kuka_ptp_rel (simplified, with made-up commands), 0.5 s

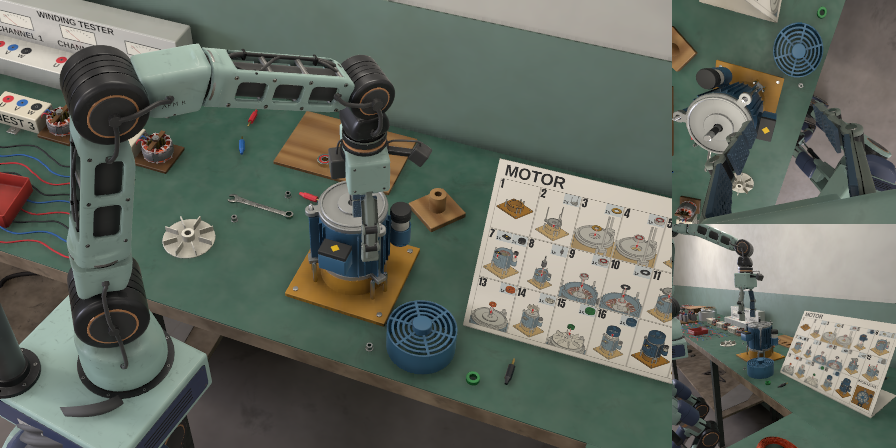R joints 43 5 6 107 -1 68 15, 351 -243 247, 0 0 -100, -79 -62 0, 84. Torso joints 295. Camera -557 -752 1358, 58 36 -73, 51 -86 -2

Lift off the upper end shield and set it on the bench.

PTP_REL {A1 -9.27, A2 6.18, A3 5.12, A4 -7.76, A5 -1.71, A6 1.98, A7 14.83}
GRIP(131.9)
